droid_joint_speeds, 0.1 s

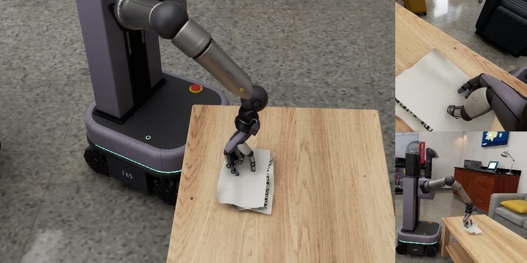R joints 121 28 17 89 -67 -56 -159, 512 -301 451, 51 -15 -85, -82 -39 -42, 20, tips 12 17 105, 13 62 106, 5 37 63, -8 34 55. Torso joints 367. Camera 1109 -1379 1699, -42 61 -67, 85 53 -5

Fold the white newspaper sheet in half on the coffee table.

[0.00, 0.00, 0.00, 0.00, 0.00, 0.00, 0.00, 0.73, 0.000, 0.000, 0.000, 0.000, 0.000, 0.000, 0.000, 0.000, 0.000, 0.000, 0.000, 0.000, 0.000]
